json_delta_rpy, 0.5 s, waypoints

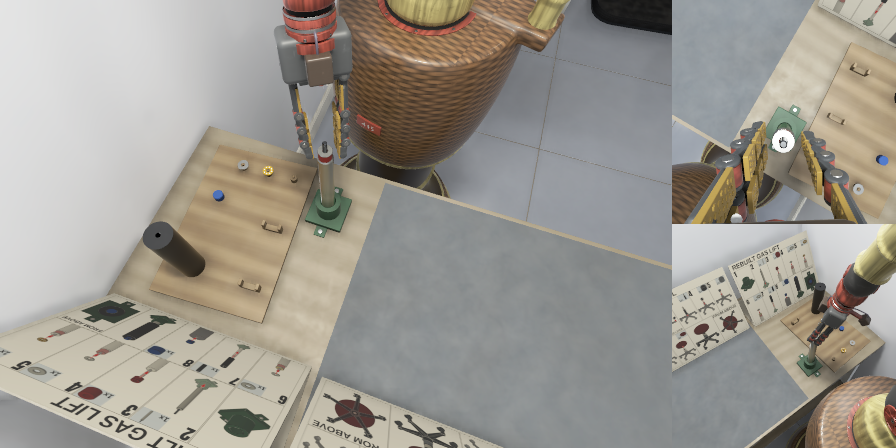R 375 22 247, 18 19 -96, 75 -66 1, 38. Camera 653 258 752, -32 -25 -92, -59 81 -1

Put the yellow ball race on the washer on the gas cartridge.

{"arm": {"position": {"x": -21.2, "y": -32.1, "z": -6.5}, "rotation": {"roll": -0.1, "pitch": -0.1, "yaw": -4.0}}}
